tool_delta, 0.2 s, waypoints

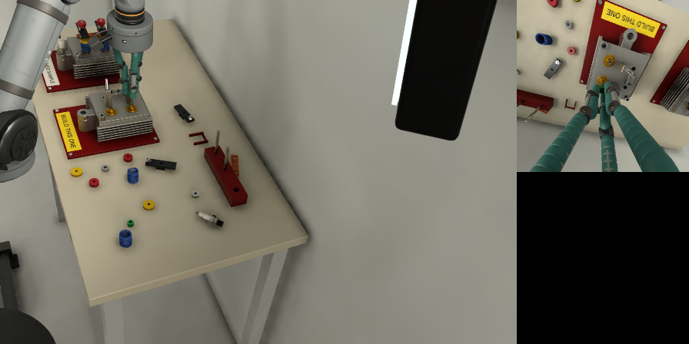R -190 829 1075, 0 100 0, -100 0 9, 12. Base. Camera 1808, 10 70 71, 99 -15 0

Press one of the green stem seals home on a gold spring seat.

R500500505500500500494 B500500500
